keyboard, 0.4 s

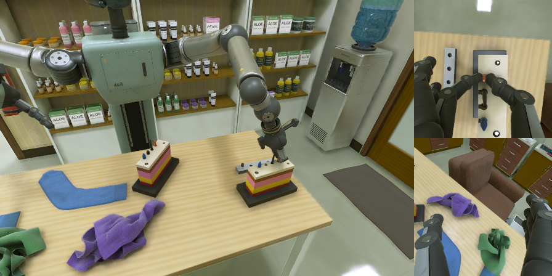R -477 318 482, 61 50 -62, -50 -36 -78, 126, tips 0 -75 145, 23 74 147, 0 74 147, -23 74 147. L 264 535 631, 36 92 16, 31 4 -95, 2, tips 0 12 144, 23 -78 145, 0 -7 146, -23 -78 145. Base. Camera 1481, 1 58 81, 100 -1 0

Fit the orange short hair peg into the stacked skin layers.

L> f2 x2
